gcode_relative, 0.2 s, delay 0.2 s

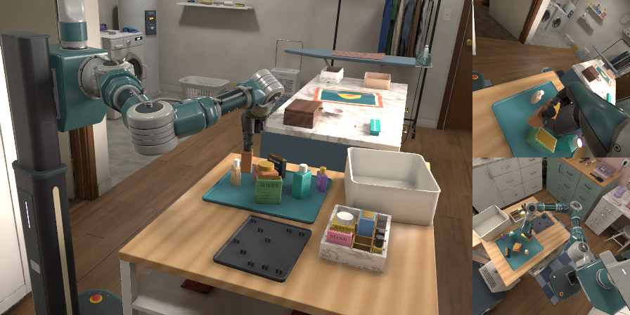R 278 -463 181, 3 4 -100, 71 71 5, 8, tips 15 31 124, 15 63 125, 7 44 66, -10 40 59, -21 40 53. Base. Camera -724 -1141 618, 76 54 -37, 59 -80 4

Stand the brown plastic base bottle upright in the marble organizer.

G91 G1 X-7.8 Y-51.5 Z2.2 A-0.2 B-0.2 C-13.6 S0.0
M100 (middle) 0.1 1.0 -0.8
M100 (ring) -1.0 0.7 -0.4
M100 (little) -0.3 0.8 -1.2
